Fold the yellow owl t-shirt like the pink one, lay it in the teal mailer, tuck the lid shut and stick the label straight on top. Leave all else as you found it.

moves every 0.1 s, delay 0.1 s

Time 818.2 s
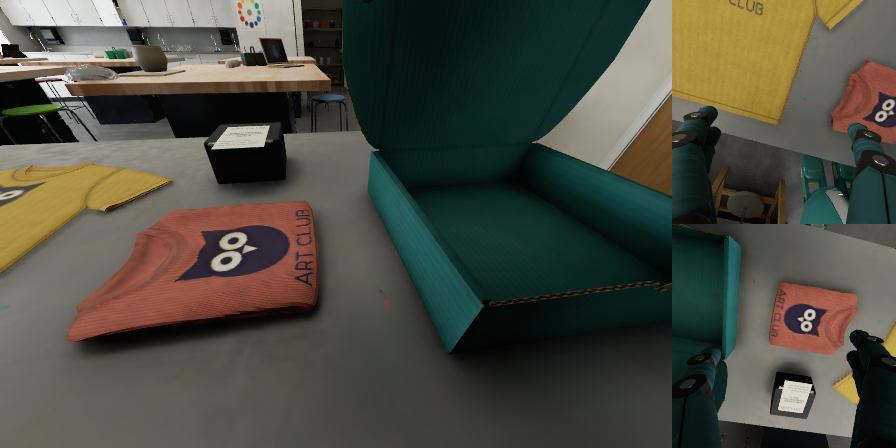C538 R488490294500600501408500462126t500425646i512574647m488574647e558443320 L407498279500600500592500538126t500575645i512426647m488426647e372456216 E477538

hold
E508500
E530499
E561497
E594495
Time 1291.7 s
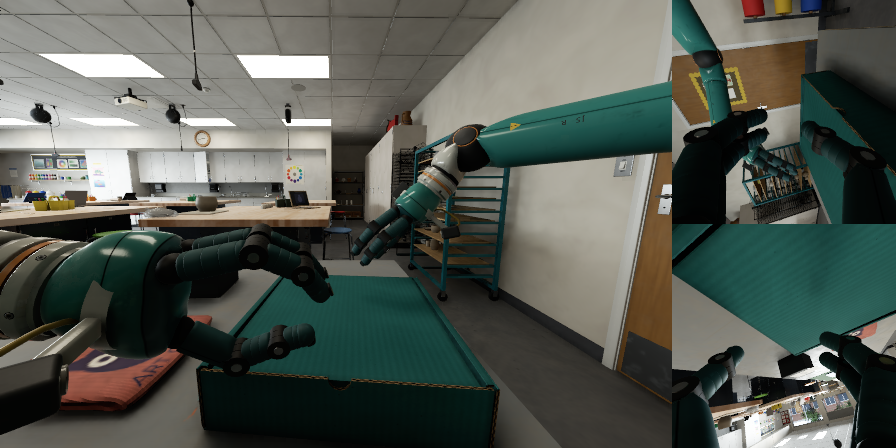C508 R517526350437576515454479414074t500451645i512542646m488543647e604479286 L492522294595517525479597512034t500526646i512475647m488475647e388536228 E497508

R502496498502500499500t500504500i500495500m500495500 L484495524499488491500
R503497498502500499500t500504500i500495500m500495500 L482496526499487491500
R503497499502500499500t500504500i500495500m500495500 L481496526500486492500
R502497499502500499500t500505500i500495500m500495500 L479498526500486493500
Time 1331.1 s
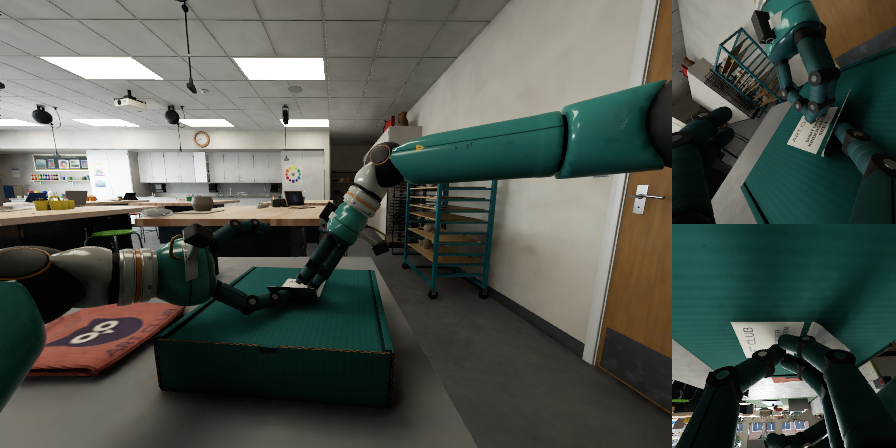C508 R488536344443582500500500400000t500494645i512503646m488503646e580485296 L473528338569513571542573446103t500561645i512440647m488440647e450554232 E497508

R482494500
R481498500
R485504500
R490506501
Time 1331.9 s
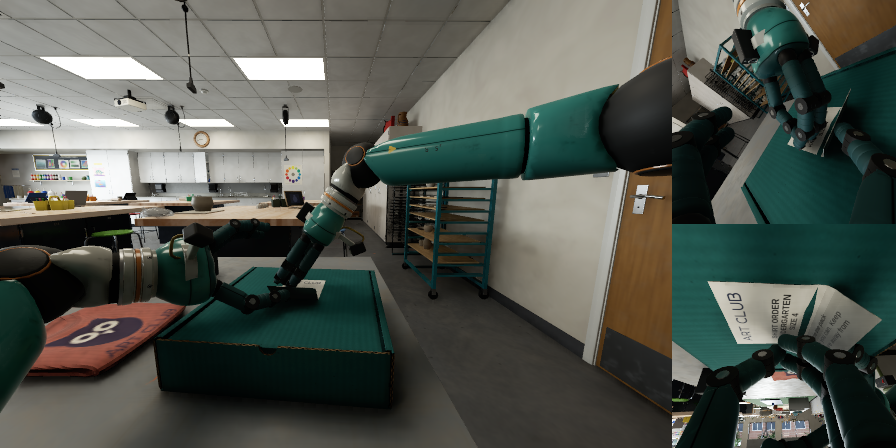C508 R478536344442582500500500400000t500494645i512502645m488503646e571485298 L473528338569512571542574446103t500561645i512440647m488440647e450554232 E497508

hold
hold
hold
R501506501
hold
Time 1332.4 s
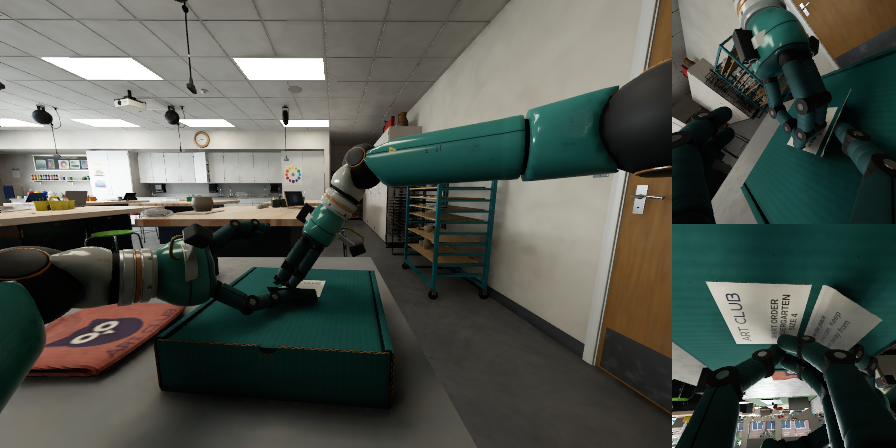C508 R478536344442582500500500400000t500494645i512502645m488503646e571485298 L473528338569512571542573446103t500561645i512440647m488440647e450554232 E497508

hold
L499500500
L499500499
L499500498
L500499497
L500499497
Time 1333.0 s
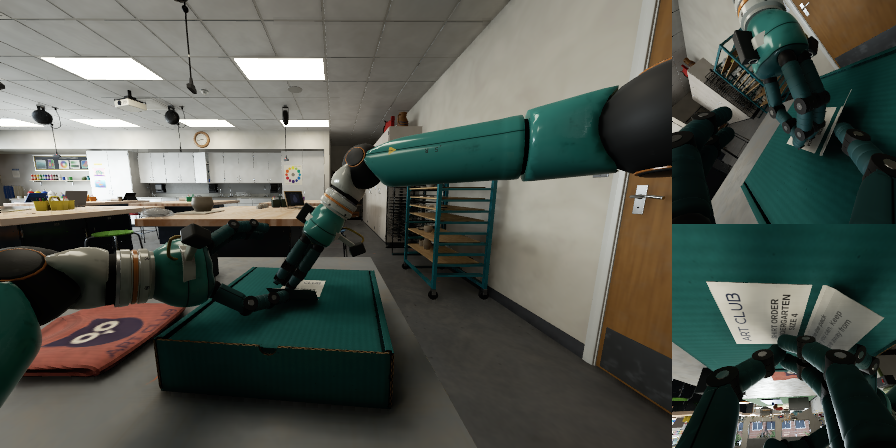C508 R478536344442582500500500400000t500494645i512502645m488503646e571485298 L473528337569513571542573446103t500561645i512440647m488440647e450554231 E497508

L500500497
L500501498
L500501498
L499500497
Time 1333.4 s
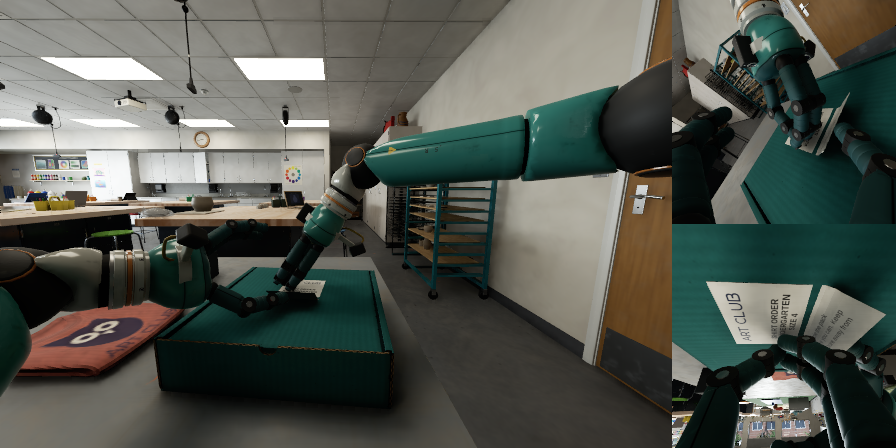C508 R478536344442582500500500400000t500494645i512502645m488503646e571485298 L473528336569512571542573446103t500561645i512440647m488440647e450555230 E497508

L499500497
L499500497
L500500498
L500500498
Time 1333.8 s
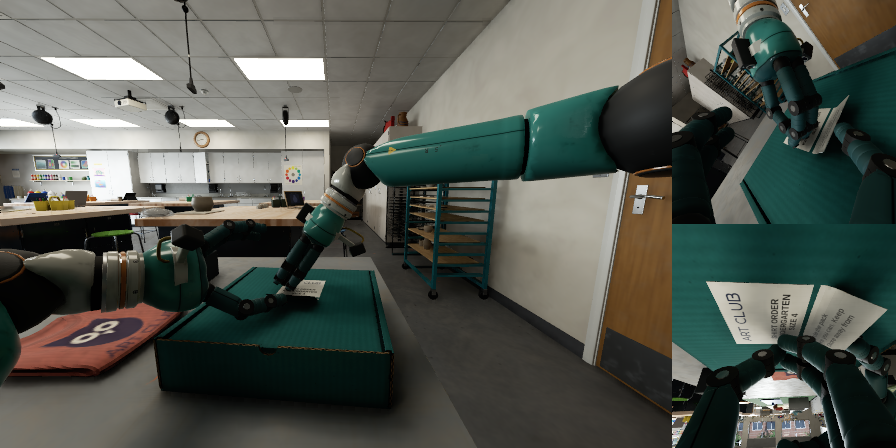C508 R478536344442582500500500400000t500494645i512502645m488503646e571485298 L472528334569512571542574446103t500561645i512440647m488440647e450555229 E497508

L500500498
hold
hold
hold
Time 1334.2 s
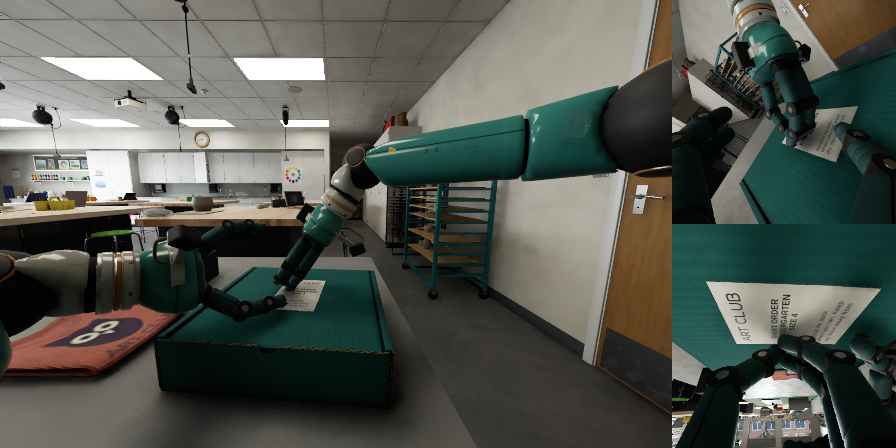C508 R478536344442582500500500400000t500494645i512502645m488503646e571485298 L473527333569513571542574446103t500561645i512440647m488440647e450555228 E497508

R501502500 L495497500
R501497500 L490494499e497499504
R503494498 L485490498e501498507
R504493496 L483488497e502497510
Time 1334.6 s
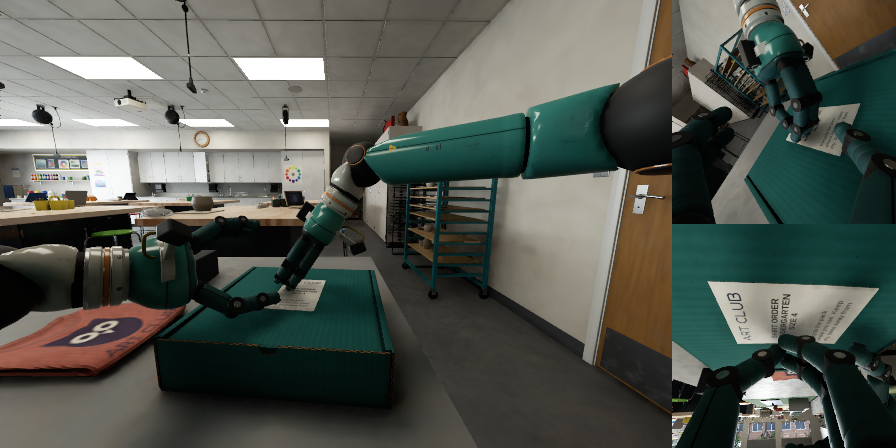C508 R479535343443582500500500400000t500494645i512503646m488503646e572484298 L469525332569512571542574447103t500561645i512440647m488440647e450555229 E497508

R508494491 L480490497501500501500e495498509
R510495487 L478492496503501502500e487500506
R513498484 L477493495504501503500e482500503
R513500483 L477494495505501504500e481500501
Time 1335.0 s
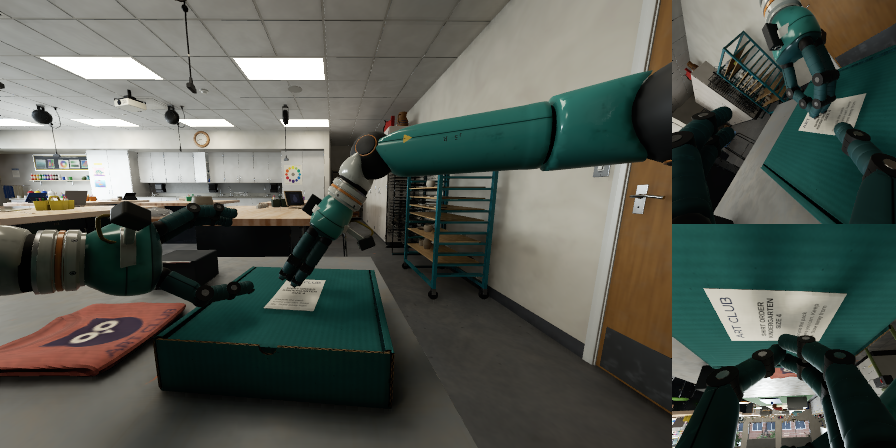C508 R482533339443582500500500400000t500494645i512503646m488503646e577483297 L461521331570512571540576448104t500561645i512440647m488440647e447554232 E497508

R512501485 L477494495506501505500e481500501
R509504488 L477495496506501505500e482500501
R506506492 L477495496506501504500
R503507496 L476495495506501504500
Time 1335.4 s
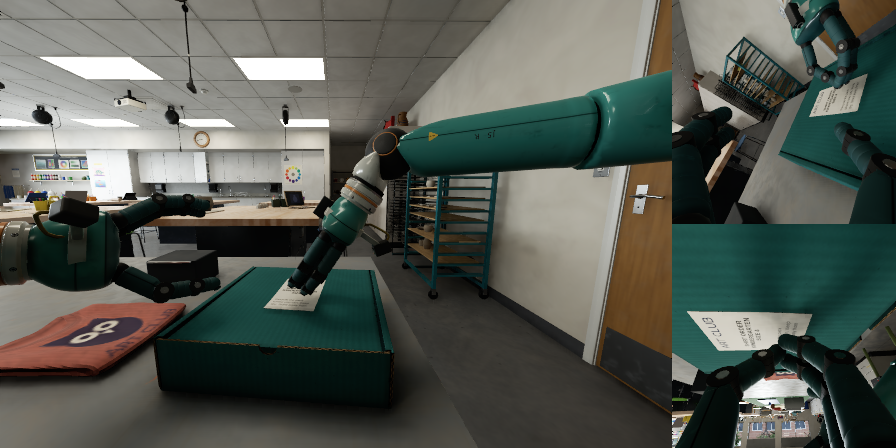C508 R487534333443582500500500400000t500494645i512503646m488503646e585483295 L451518329570511571533583455104t500561645i512440647m488440647e439555233 E497508

R501508498 L476497494506501505500
R500507499 L476497495506501505500
R500506500 L477496495506501504500
R500506500 L477497495505502504500
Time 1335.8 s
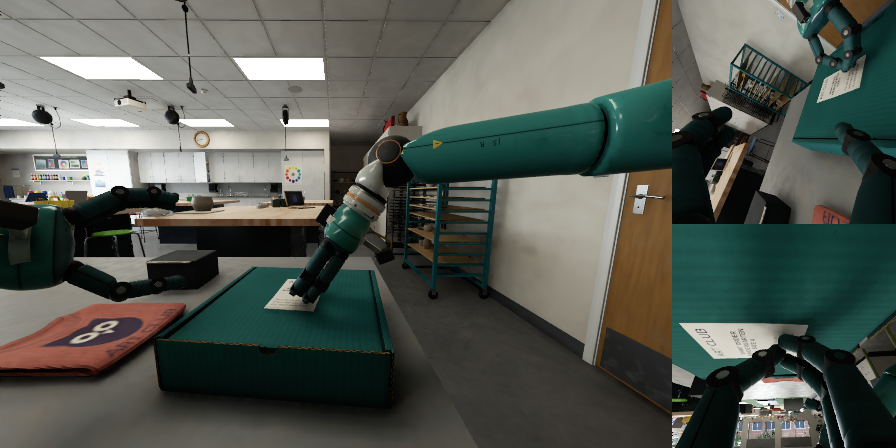C508 R487536333442582500500500400000t500494645i512502645m488503646e586484295 L439516326570509570526589463104t500561645i512440647m488440647e429554232 E497508

L476498495505501504500
R500506501 L476498495506501504500
L477498495506501504500e487497500
R501505501 L477499495505501505500e487496501
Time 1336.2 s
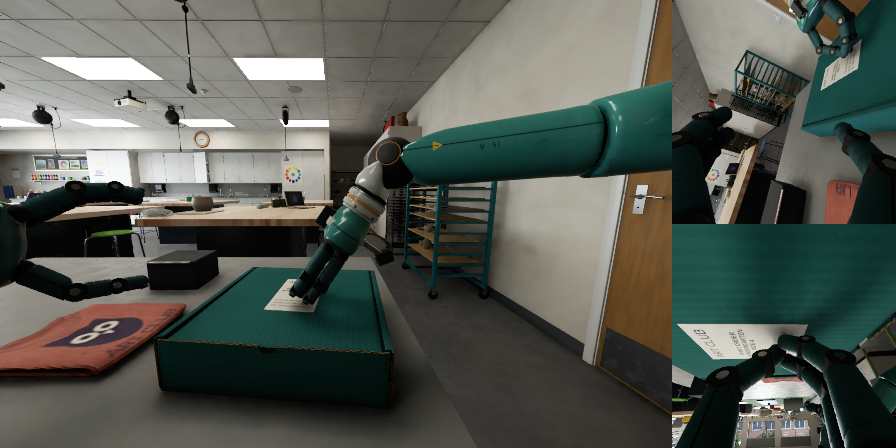C508 R487537333442582500500500400000t500494645i512502645m488503646e586484295 L430515324571507570520593470104t500561645i512440647m488440647e423553232 E497508

R501501501 L476499495505501505500e486496500
R499497501 L477499495505501504500
R493494501 L482499496504501503500
R486492501 L487500497503501502500
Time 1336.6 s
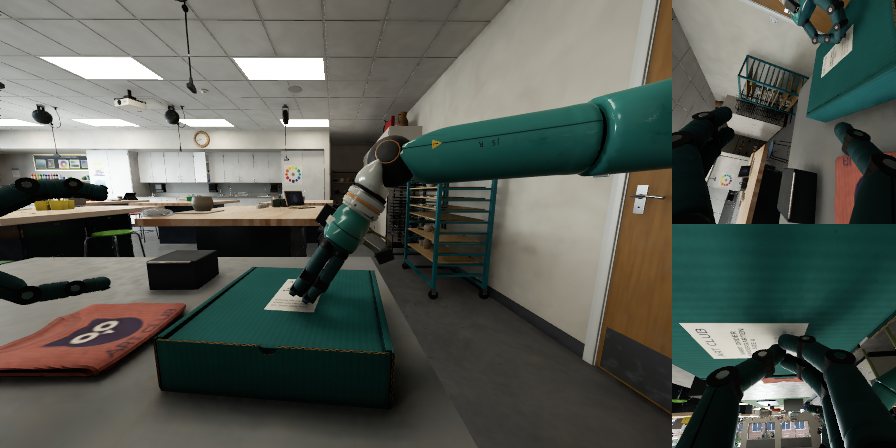C508 R487536333443582500500500400000t500494645i512503646m488503646e585484295 L420514321572507569514596476104t500561645i512440647m488440647e418551231 E497508

R480495502 L492500498
R478499502
R483502501
R490505501
